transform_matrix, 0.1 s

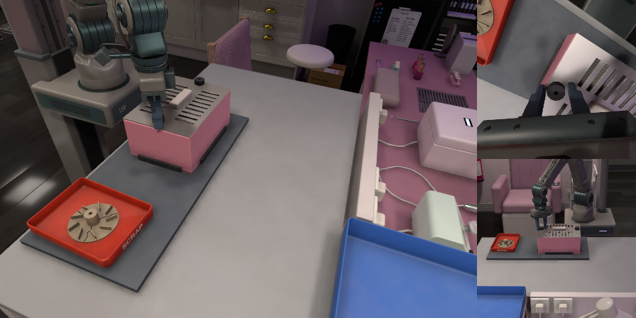R 443 -262 1001, 0 0 -100, -55 83 0, 37. Base. Camera 803 -760 1399, -24 72 -65, 94 35 5
matrix: -0.832 -0.555 -0.002 0.443 -0.555 0.832 0.000 -0.262 0.002 0.001 -1.000 1.001; gripper: 0.037
base: 0.000 0.000 0.000

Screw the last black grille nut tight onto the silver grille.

matrix: -0.481 -0.876 -0.002 0.443 -0.876 0.481 -0.001 -0.261 0.002 0.001 -1.000 1.001
